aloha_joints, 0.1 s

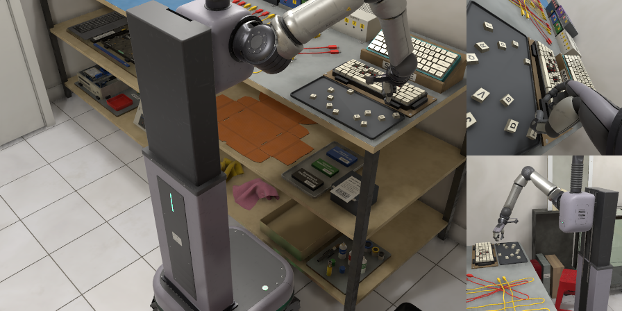R joints 138 31 -15 108 -117 28 44, 453 -264 49, 0 0 -100, 71 70 0, 11, tips 14 23 90, 14 56 92, 5 36 62, -8 34 56. Torso joints 799. Base. Camera -784 -1043 976, 50 60 -62, 75 -66 -4
[2.416, 0.547, -0.261, 1.893, -2.046, 0.483, 0.770, 0.14, 0.014, 0.023, 0.090, 0.014, 0.056, 0.092, 0.005, 0.036, 0.062, -0.008, 0.034, 0.056, 0.799, 0.000, 0.000, 0.000]

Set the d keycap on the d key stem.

[2.407, 0.543, -0.348, 1.854, -2.240, 0.676, 0.721, 0.14, 0.014, 0.023, 0.090, 0.014, 0.056, 0.092, 0.005, 0.037, 0.062, -0.008, 0.033, 0.056, 0.799, 0.000, 0.000, 0.000]
